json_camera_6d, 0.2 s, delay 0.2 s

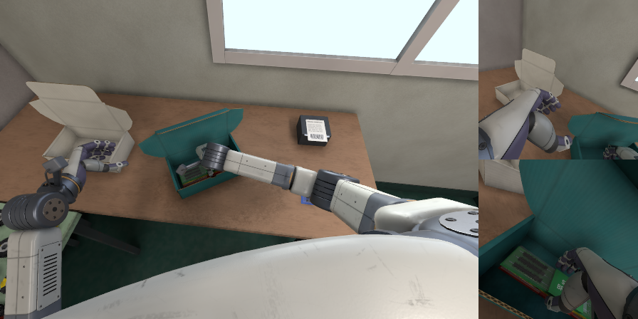R -126 24 790, 0 54 84, -44 -76 48, 60, tips 15 8 124, 21 83 125, 4 83 125, -13 84 122, -27 88 109. L -350 -13 582, 53 -16 83, 68 67 -30, 59, tips 16 -10 125, 21 -83 126, 4 -84 126, -13 -84 122, -28 -86 109. Base. Head -14 57. Camera 718, 0 -54 -84
{"right": {"position": [-0.126, 0.024, 0.790], "rotation": [-0.899, 0.368, -0.238, -0.438, -0.758, 0.483], "gripper": 0.060, "thumb": [0.015, 0.008, 0.124], "index": [0.021, 0.083, 0.125], "middle": [0.004, 0.083, 0.125], "ring": [-0.013, 0.084, 0.122], "little": [-0.027, 0.088, 0.109]}, "left": {"position": [-0.350, -0.013, 0.582], "rotation": [0.506, -0.728, -0.462, 0.681, 0.666, -0.305], "gripper": 0.059, "thumb": [0.016, -0.010, 0.125], "index": [0.021, -0.083, 0.126], "middle": [0.004, -0.084, 0.126], "ring": [-0.013, -0.084, 0.122], "little": [-0.028, -0.086, 0.109]}, "base": [0.000, 0.000, 0.000], "head": [-0.248, 0.999]}

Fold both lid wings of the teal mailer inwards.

{"right": {"position": [-0.124, 0.012, 0.769], "rotation": [-0.899, 0.368, -0.238, -0.438, -0.758, 0.483], "gripper": 0.058, "thumb": [0.015, 0.010, 0.124], "index": [0.021, 0.084, 0.125], "middle": [0.004, 0.084, 0.125], "ring": [-0.013, 0.085, 0.122], "little": [-0.027, 0.086, 0.110]}, "left": {"position": [-0.350, -0.013, 0.582], "rotation": [0.506, -0.728, -0.462, 0.681, 0.666, -0.305], "gripper": 0.059, "thumb": [0.015, -0.010, 0.125], "index": [0.022, -0.084, 0.125], "middle": [0.004, -0.084, 0.126], "ring": [-0.012, -0.084, 0.121], "little": [-0.028, -0.086, 0.109]}, "base": [0.000, 0.000, 0.000], "head": [-0.247, 0.999]}
